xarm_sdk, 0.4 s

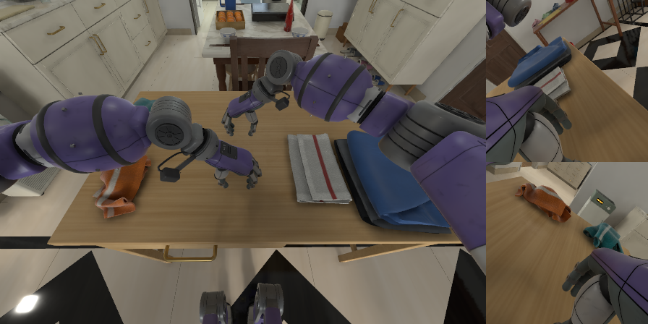R 578 6 827, 0 -1 -100, 10 99 -1, 47, tips 15 16 124, 21 77 126, 4 78 125, -13 78 121. L 389 14 828, 0 -1 -100, -3 100 -1, 46, tips 15 -16 125, 21 -77 125, 4 -78 125, -13 -78 122. Base. Head 0 54. Camera 182 0 1214, 58 0 -81, 0 -100 0
right.set_servo_cartesian([577.9, 6.5, 827.3, -179.4, 0.3, 174.1])
right.set_gripper_position(413)
right.move_thumb(15.2, 15.9, 124.4)
right.move_index(20.9, 77.4, 125.6)
right.move_middle(3.9, 77.6, 125.4)
right.move_ring(-12.7, 78.1, 121.4)
left.set_servo_cartesian([389.2, 14.4, 827.7, -179.6, 0.2, -178.2])
left.set_gripper_position(410)
left.move_thumb(15.3, -16.3, 124.6)
left.move_index(20.8, -77.2, 125.3)
left.move_middle(3.8, -78.0, 125.1)
left.move_ring(-12.9, -77.8, 121.9)
base.move(0.0, 0.0, 0.0)
head.move(0.0, 54.5)

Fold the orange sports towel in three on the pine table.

right.set_servo_cartesian([577.9, 6.5, 827.4, -179.4, 0.3, 174.1])
right.set_gripper_position(414)
right.move_thumb(15.4, 16.3, 124.4)
right.move_index(20.9, 76.7, 125.6)
right.move_middle(4.0, 76.9, 125.3)
right.move_ring(-12.7, 78.3, 121.5)
left.set_servo_cartesian([389.2, 14.5, 827.7, -179.6, 0.2, -178.2])
left.set_gripper_position(409)
left.move_thumb(14.6, -16.7, 124.6)
left.move_index(20.8, -77.3, 125.3)
left.move_middle(3.8, -78.1, 125.1)
left.move_ring(-12.9, -78.0, 121.9)
base.move(-3.3, 62.5, -0.1)
